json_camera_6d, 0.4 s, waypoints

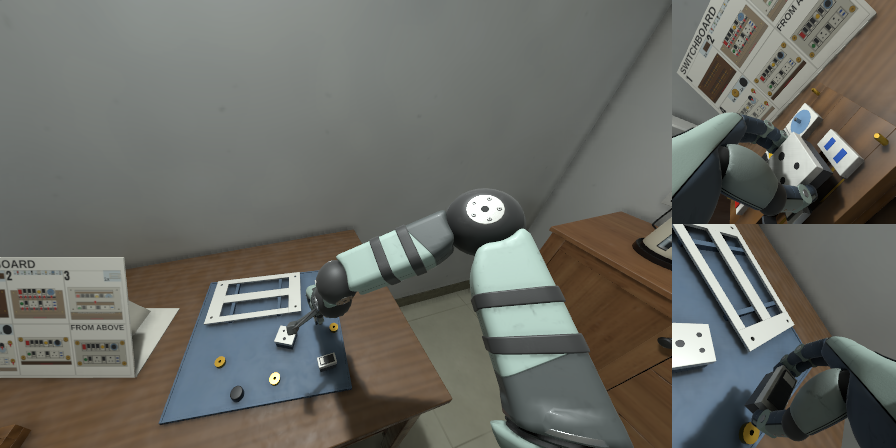R -51 231 588, 1 81 58, -37 -54 76, 39, tips 12 13 104, 20 64 105, 6 64 105, -8 36 47. L -701 445 319, -6 72 69, 21 68 -70, 38, tips 13 -13 105, 20 -64 105, 5 -64 106, -9 -36 47. Base. Camera 1413, 0 -81 -59
{"right": {"position": [-0.051, 0.231, 0.588], "rotation": [-0.929, 0.222, -0.295, -0.369, -0.536, 0.759], "gripper": 0.039, "thumb": [0.012, 0.013, 0.104], "index": [0.020, 0.064, 0.105], "middle": [0.006, 0.064, 0.105], "ring": [-0.008, 0.036, 0.047]}, "left": {"position": [-0.701, 0.445, 0.319], "rotation": [0.975, -0.101, 0.199, 0.213, 0.682, -0.699], "gripper": 0.038, "thumb": [0.013, -0.013, 0.105], "index": [0.020, -0.064, 0.105], "middle": [0.005, -0.064, 0.106], "ring": [-0.009, -0.036, 0.047]}, "base": [0.000, 0.000, 0.000]}

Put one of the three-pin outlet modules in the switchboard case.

{"right": {"position": [-0.051, 0.231, 0.589], "rotation": [-0.933, 0.210, -0.293, -0.361, -0.542, 0.759], "gripper": 0.024, "thumb": [0.013, 0.028, 0.102], "index": [0.019, 0.057, 0.104], "middle": [0.005, 0.056, 0.103], "ring": [-0.008, 0.035, 0.047]}, "left": {"position": [-0.701, 0.456, 0.327], "rotation": [0.975, -0.102, 0.200, 0.214, 0.682, -0.699], "gripper": 0.024, "thumb": [0.014, -0.028, 0.102], "index": [0.020, -0.056, 0.104], "middle": [0.005, -0.056, 0.103], "ring": [-0.009, -0.036, 0.047]}, "base": [0.000, 0.000, 0.000]}
